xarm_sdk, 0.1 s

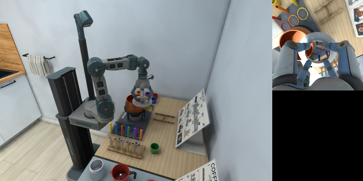R 430 75 1101, 1 0 -100, 23 -97 0, 69, tips 0 -44 157, 44 0 157, 0 44 157, -44 0 157. Base. Camera 655 -794 1671, -26 83 -49, 95 30 0
arm.set_servo_cartesian([429.6, 75.4, 1100.9, 179.7, -0.3, 13.1])
arm.set_gripper_position(365)
arm.move_thumb(0.0, -44.1, 156.9)
arm.move_index(44.2, 0.0, 156.8)
arm.move_middle(0.0, 43.8, 157.0)
arm.move_ring(-43.8, 0.0, 157.1)
base.move(0.0, 0.0, 0.0)

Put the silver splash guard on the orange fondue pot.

arm.set_servo_cartesian([388.9, 103.2, 1106.9, 180.1, 0.1, 13.9])
arm.set_gripper_position(288)
arm.move_thumb(0.0, -33.2, 153.9)
arm.move_index(27.2, 0.0, 151.8)
arm.move_middle(0.0, 26.8, 152.0)
arm.move_ring(-26.8, 0.0, 152.1)
